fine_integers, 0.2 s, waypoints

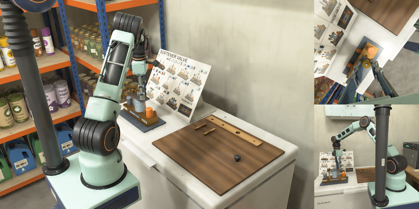R 446 398 159, 0 0 -100, -68 -73 0, 27. Base. Camera -235 -722 784, 50 73 -46, 81 -59 -7
44598,39840,15898,-29207,11531,35,2690,0,0,0

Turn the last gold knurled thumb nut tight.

44610,39776,15954,-21923,22493,28,0,23,-53,3
